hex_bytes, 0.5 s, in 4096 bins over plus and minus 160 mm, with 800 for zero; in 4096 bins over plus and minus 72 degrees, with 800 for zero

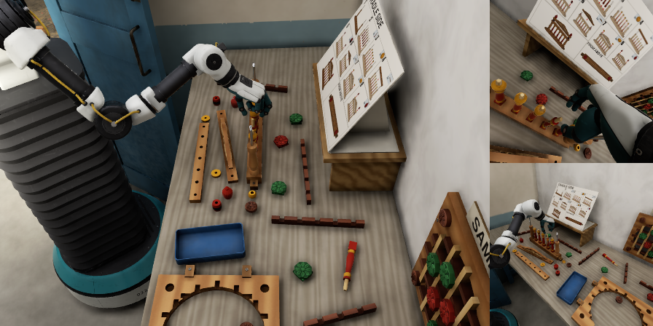R -28 830 985, 0 100 0, 100 0 -4, 36, tips 15 22 124, 24 72 126, 7 72 125, -10 40 66, -22 39 60. Base. Camera 1024, -5 73 68, 100 6 0

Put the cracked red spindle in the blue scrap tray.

8147F4870800800800A0C800800800800800800800800800800800800800800800800800800
